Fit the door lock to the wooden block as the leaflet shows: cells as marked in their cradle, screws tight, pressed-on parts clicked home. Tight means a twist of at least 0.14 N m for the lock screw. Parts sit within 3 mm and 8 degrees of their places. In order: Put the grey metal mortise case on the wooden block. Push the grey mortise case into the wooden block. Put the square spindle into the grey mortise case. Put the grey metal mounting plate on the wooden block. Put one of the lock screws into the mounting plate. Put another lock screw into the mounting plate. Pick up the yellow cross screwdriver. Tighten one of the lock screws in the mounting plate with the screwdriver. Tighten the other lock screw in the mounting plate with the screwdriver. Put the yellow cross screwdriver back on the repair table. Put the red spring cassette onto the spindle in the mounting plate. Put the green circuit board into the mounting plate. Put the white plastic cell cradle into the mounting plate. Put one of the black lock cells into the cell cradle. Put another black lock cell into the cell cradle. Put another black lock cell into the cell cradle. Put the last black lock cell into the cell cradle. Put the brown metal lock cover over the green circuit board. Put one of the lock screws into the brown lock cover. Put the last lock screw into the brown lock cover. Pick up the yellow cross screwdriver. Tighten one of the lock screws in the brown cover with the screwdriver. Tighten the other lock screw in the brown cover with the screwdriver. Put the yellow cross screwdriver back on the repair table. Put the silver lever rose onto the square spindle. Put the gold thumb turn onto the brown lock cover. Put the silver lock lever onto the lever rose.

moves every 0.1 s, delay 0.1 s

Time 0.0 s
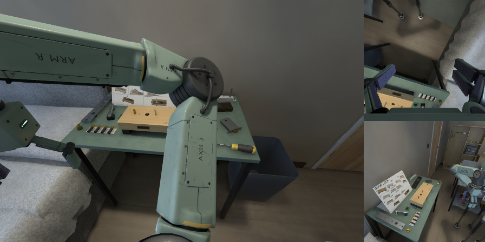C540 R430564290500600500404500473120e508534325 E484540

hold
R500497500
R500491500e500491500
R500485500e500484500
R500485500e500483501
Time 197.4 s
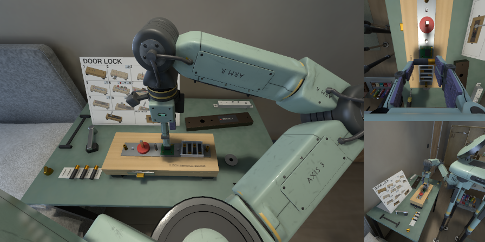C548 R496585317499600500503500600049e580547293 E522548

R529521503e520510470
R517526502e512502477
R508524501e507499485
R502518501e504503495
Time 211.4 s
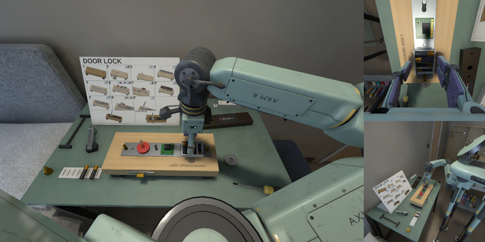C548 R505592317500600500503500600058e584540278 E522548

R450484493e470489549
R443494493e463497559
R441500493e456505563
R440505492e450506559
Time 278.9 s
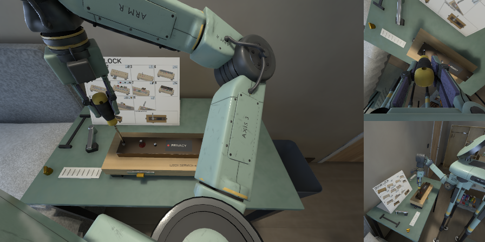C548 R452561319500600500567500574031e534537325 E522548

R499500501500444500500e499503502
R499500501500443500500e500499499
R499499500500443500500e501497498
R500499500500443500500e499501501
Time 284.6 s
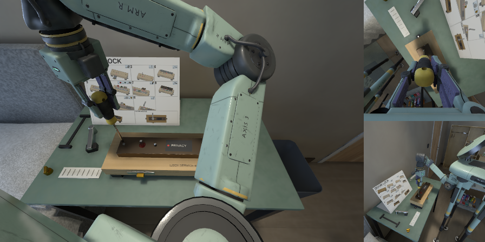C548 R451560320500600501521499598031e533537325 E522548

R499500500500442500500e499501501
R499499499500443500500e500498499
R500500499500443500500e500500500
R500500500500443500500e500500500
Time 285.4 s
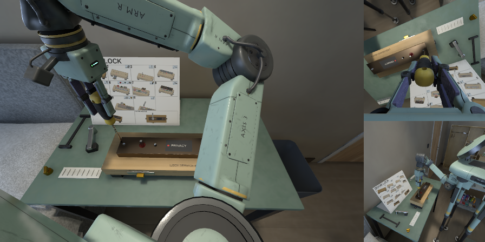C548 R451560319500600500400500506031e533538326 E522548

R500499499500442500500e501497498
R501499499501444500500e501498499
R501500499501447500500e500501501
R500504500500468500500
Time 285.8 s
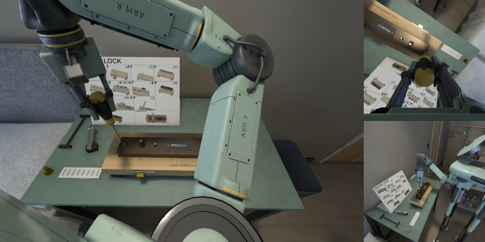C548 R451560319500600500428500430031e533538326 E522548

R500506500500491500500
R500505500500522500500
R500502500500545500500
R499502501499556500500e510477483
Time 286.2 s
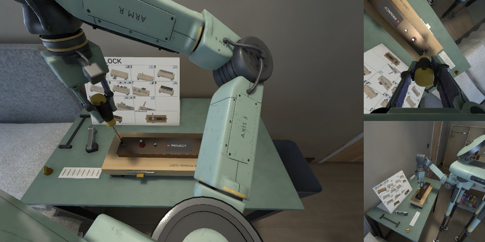C548 R451562319499600500420500441031e535534323 E522548

R500502502499557500500e506484487
R500502502500557500500e503493494
R500502501501557500500e501498499
R500502501500557500500e501500500
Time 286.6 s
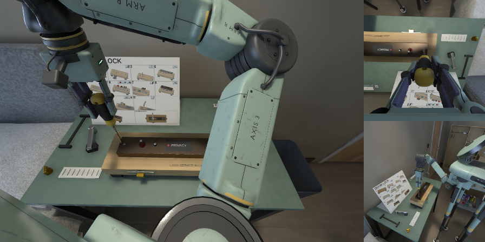C548 R451561319499600500402499521031e537529320 E522548

R501502502500558500500e501501500
R501503501500557500500e500502501
R501503501500558500500e501500500
R501503501500556499500e501499499
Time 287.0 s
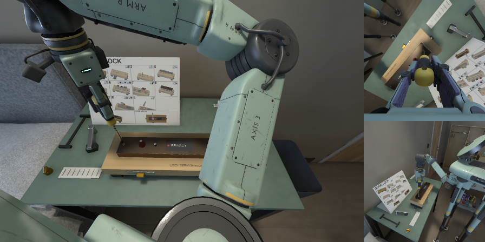C548 R451562320499600500452499588031e537530319 E522548

R501503501500557499500e501500499
R501503500500557500500e501501500
R501503500500557500500e501501500
R501502500500557500500e500501501
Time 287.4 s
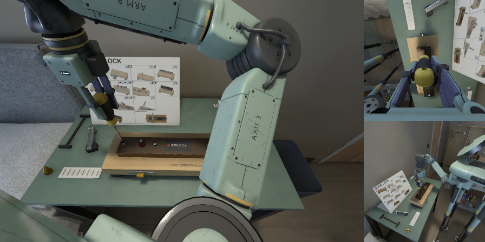C548 R451562320499600501535500594031e538529319 E522548

R501502500500558499500e500500500
R501502499500556499500e500499499
R501502499500556499500e500499499
R501502499499557499500e500499500
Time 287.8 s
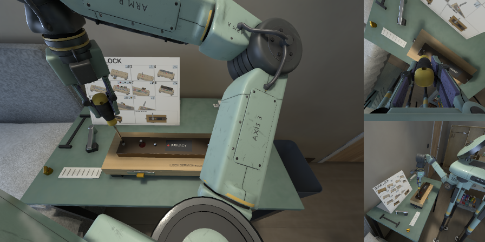C548 R452561319499600501594501535031e538529319 E522548

R501502499499557499500e499499500
R501502499499557499500e498501501
R501502499499553499500e499499500
R501502499499534499500
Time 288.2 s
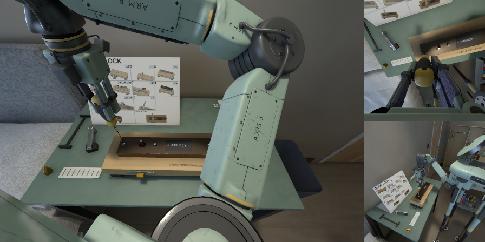C548 R452562319499600501583502445031e538529318 E522548

R501502499499512498500
hold
R500501500
hold
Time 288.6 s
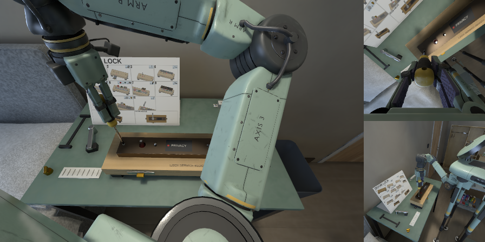C548 R452562319500600500577500436031e538528318 E522548

R500498500
R500496500500495499500
R500496500500476500500e494515512
R501498501500455500500e491528521
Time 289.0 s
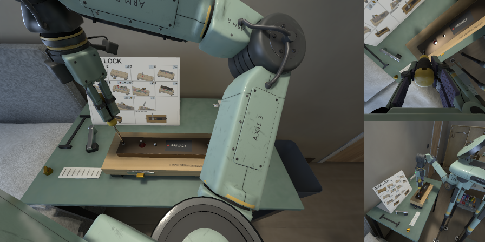C548 R452561319500600500586500449031e537530320 E522548

R501500502500445500500
R499500501500444500500e493515511
R499500500500443500500e498503502
R500500500500443500500e501497498
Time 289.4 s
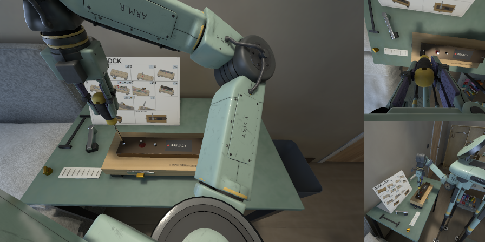C548 R452561319500600500592500540031e534537325 E522548

R500500501500443500500e500500500
R499500501500444500500e499501501
R499500501500444500500e499501501
R499499500500443500500e499499500
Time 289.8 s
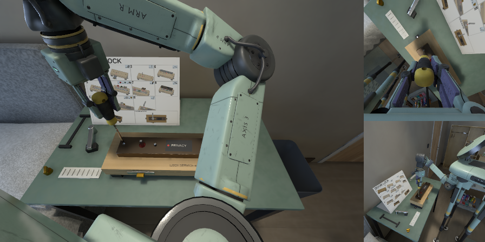C548 R452561320500600500531500595031e533537325 E522548

R499499500500443500500e499500500
R499500500500442500500e500500500
R499500500500444500500e501498499
R499500500500444500500e499502502
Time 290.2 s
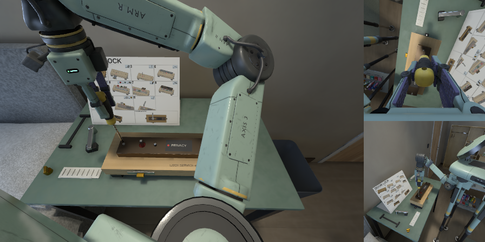C548 R451561320500600500458500591031e533537325 E522548

R499500499500443500500e499503502
R499500499500443500500e500500500
R500500499500442500500e502497498
R500499499500443500500e500500500
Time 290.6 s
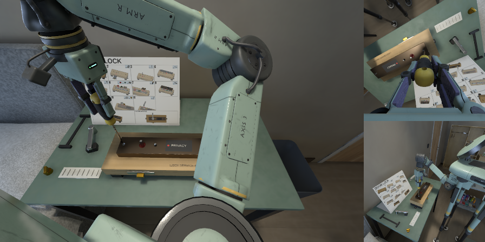C548 R451561319500600500403500526031e533537325 E522548

R500500499500444500500e499503502
R500500499500443500500e500502501
R501500499500444500500e501498498
R501500499500448500500e503494496
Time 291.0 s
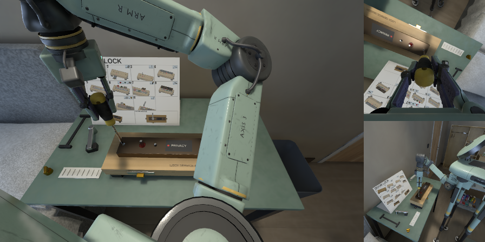C548 R451561319500600500417500444031e533538326 E522548

R500503500500468500500e504496497
R500505500500492500500
R500504500500521500500
R499504501500545500500e508483488
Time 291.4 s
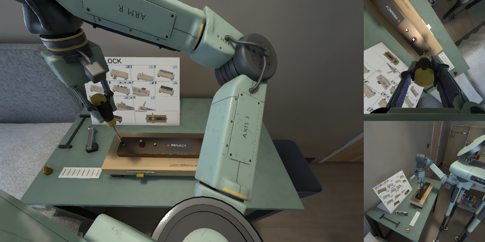C548 R451562319500600500426500433031e535535324 E522548

R499504501500555500500e509480485
R500504502500557500500e506488490
R500504502500559500500e503498497
R500504502500558500500e500503501
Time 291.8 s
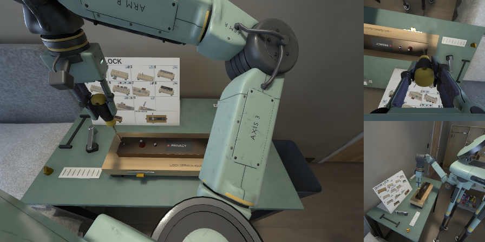C548 R451562319500600500402500519031e537529320 E522548

R500504501501559500500e500504502
R500504501501559500500e502499499
R501504502500558500500e503497497
R501504502500559500500e502500499
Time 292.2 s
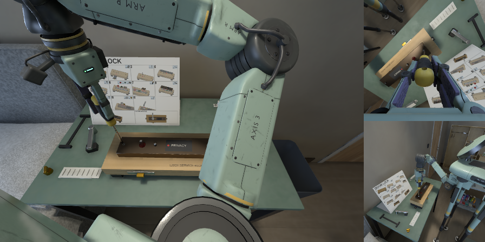C548 R451562319500600500443500582031e537529319 E522548

R501504501501558500500e501502501
R501504501501559499500e500503502
R501504501501558499500e500503502
R501503501501558500500e501503501
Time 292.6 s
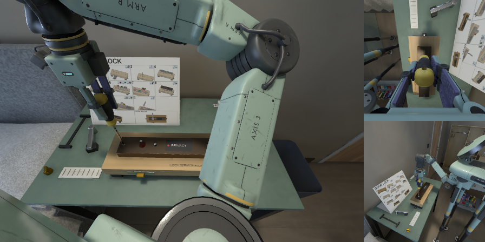C548 R451562319500600500524500597031e537530320 E522548

R501503501501558500500e503497497
R501501501501557500500e502495496
R501501500501558499500e501498499
R501501500501557499500e499501501
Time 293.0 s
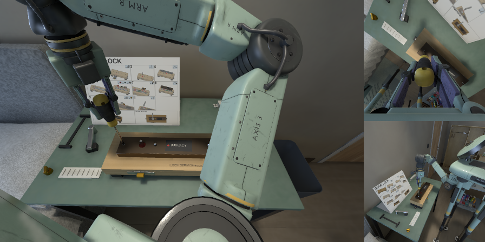C548 R452562319499600500589501545031e538529319 E522548

R501501499501557499500e499501501
R500501499500556499500e499500501
R500501499500558499500e499497499
R500501500500553499500e498502502
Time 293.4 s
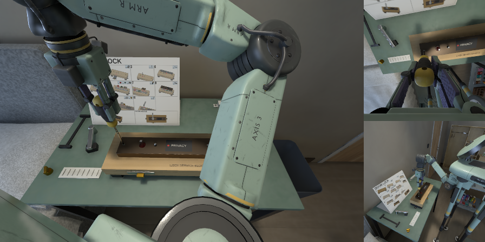C548 R452563319500600500593500462031e538529319 E522548

R500501500500534499500e498505504
hold
R500501500500502500500
hold
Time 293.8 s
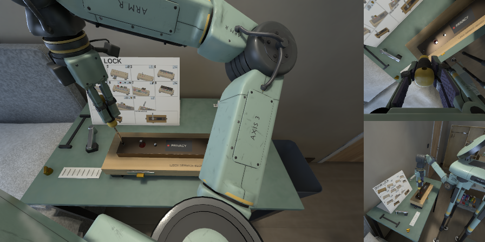C548 R452562319500600500577500436031e537531320 E522548

hold
R500498500
R500496500500495500500
R500495500500476500500
R500497500500455499500e488524518
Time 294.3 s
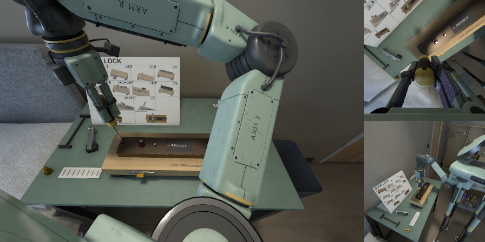C548 R452561319500600500581500442031e536532321 E522548

R500500501500445499500e490521515
R500501501500443500500e497508505
R500500501500444500500e501500500
R500500501500443500500e501499500
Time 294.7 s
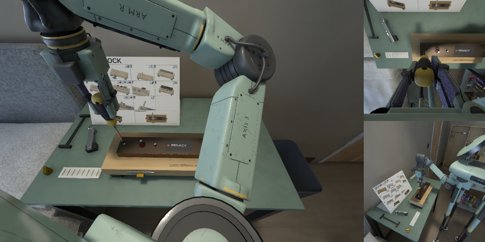C548 R452561319500600500598500519031e534537325 E522548

R499500501500443500500e499501501
R499500500500443500500e499501501
R499499500500442500500e500499499
R499499501500444500500e501497498
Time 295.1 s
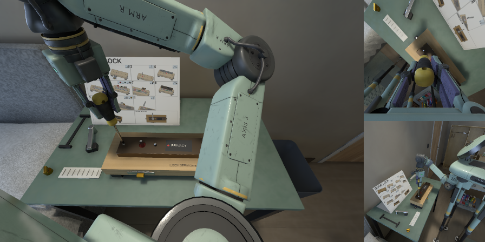C548 R451561319500600500550500587031e534537325 E522548

R499500501500444500500e499502502
R499500500500443500500e498503503
R499500499500442500500e500500500
R500500499500444500500e502498498
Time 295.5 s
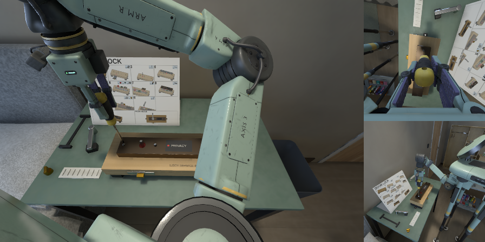C548 R451561320500600500467500594031e533538326 E522548

R500500499500444500500e500500500
R499500499500443500500e499501501
R499500499500443500500e499500500
R500499499500443500500e500500500
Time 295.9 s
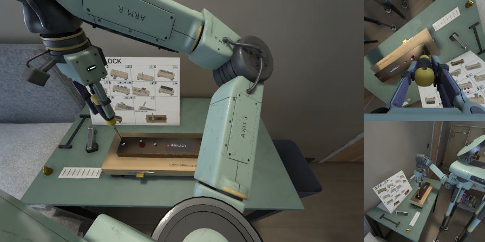C548 R451561319500600500404500527031e533538326 E522548

R500499500500443500500e500500500
R500500500500444500500e501499499
R500500499500444500500e501499499
R501500499500447500500e500502501
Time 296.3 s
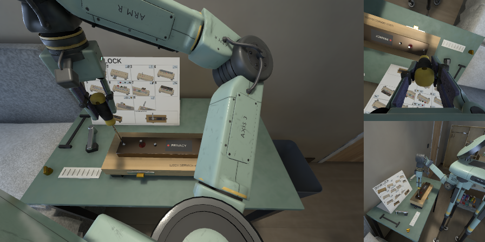C548 R451561319500600500411500454031e533537325 E522548

R501503499500467500500
R500506500500492500500
R499505500500522500500
R499502500500545500500
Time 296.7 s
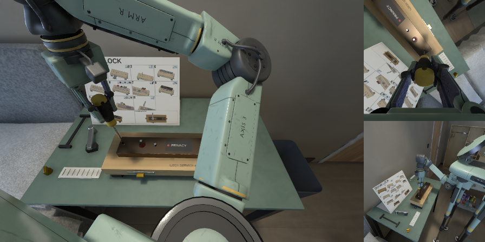C548 R451562319500600500431500427031e533537325 E522548

R499502501500555501500e512478483
R499502501500558501500e508485488
R499502501500557501500e504494495
R499502501501558501500e503499499
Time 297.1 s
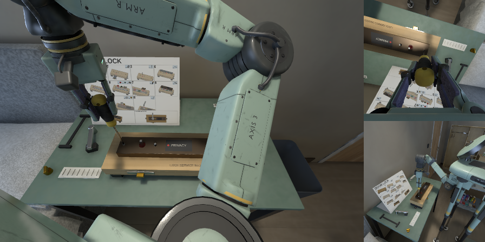C548 R451562319500600500400500509031e536530320 E522548

R500502502501559501500e503499498
R500502502501558501500e503499498
R500502502501559501500e502501500
R500502501501559500500e502502501
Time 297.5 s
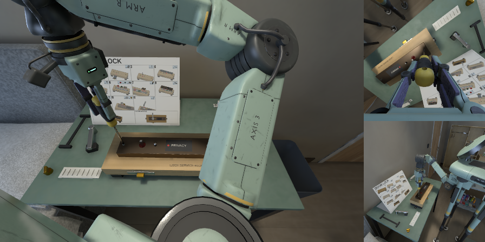C548 R451562319500600500433500575031e537530320 E522548

R500502501501558500500e502502500
R501502501501558500500e502501500
R501502501501558500500e503499498
R501502501501557500500e503498498
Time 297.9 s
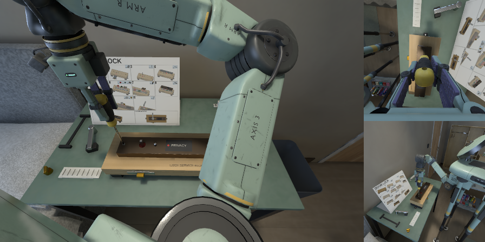C548 R451563319500600500523500597031e537530319 E522548

R501502500501559500500e502500499
R501502500501558500500e501501500
R501502500501558500500e500501500
R500502500500558499500e500500500
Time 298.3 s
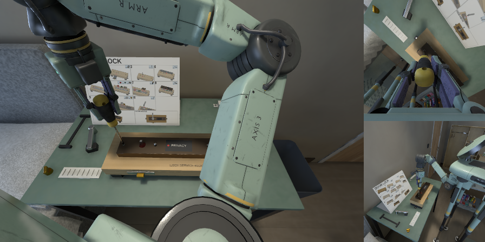C548 R452562319500600500583500555031e538530319 E522548

R500502500500559499500e500500500
R500502500500558499500e500500500
R500502500500557500500e500502501
R500502500500553500500e501500500
